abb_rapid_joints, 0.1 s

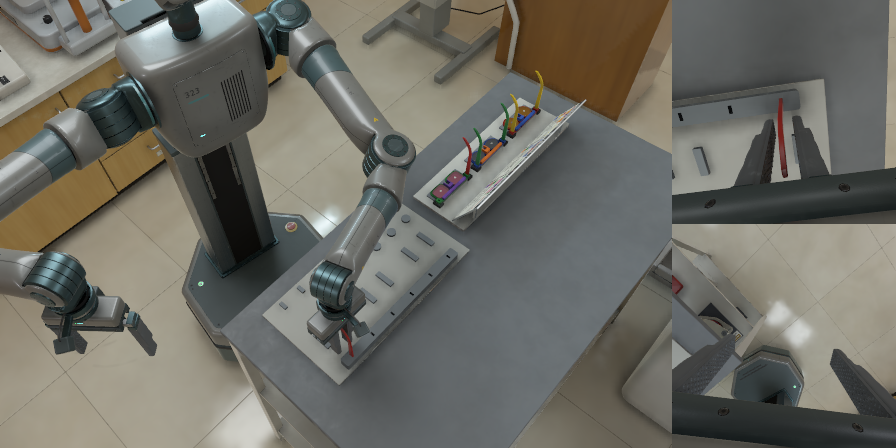R joints 113 73 -98 110 -79 101 -103, 503 -469 266, 0 1 -100, -64 -77 0, 128. L joints 76 1 -80 65 72 -92 73, 677 -76 52, 2 0 -100, 17 -99 0, 24. Torso joints 737. Base. Camera 1179 -359 1316, -50 30 -81, 59 80 -7
T_ROB_R: MoveAbsJ [112.5,73.2,-97.7,109.6,-79.1,100.6,-103.0], vmax, fine, tool0;
T_ROB_R: g_MoveTo 128.0;
T_ROB_L: MoveAbsJ [76.1,0.6,-80.0,65.5,72.1,-92.3,72.8], vmax, fine, tool0;
T_ROB_L: g_MoveTo 23.9;
Set_torso [737.2];
Set_base [0.0,0.0,0.0];

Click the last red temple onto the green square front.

T_ROB_L: MoveAbsJ [77.0,-0.9,-80.7,58.6,72.3,-90.0,67.9], vmax, fine, tool0;
Set_base [-0.1,-0.1,0.0];
